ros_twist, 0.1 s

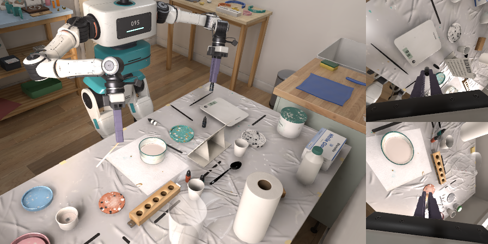R 569 -399 195, 39 -23 -89, 79 -40 46, 9. L 482 225 186, 25 -35 -90, 86 -34 37, 14. Base. Camera 1276 -854 903, -54 60 -60, 70 71 8

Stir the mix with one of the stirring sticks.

right_twist: {linear: {x: 0.058, y: -0.238, z: 0.022}, angular: {x: 0.51, y: -0.55, z: -1.09}}
right_gripper: {position: 0.006}
left_twist: {linear: {x: 0.000, y: 0.000, z: 0.000}, angular: {x: 0.00, y: 0.00, z: 0.00}}
left_gripper: {position: 0.010}
cmd_vel: {linear: {x: 0.000, y: 0.000}, angular: {z: 0.00}}
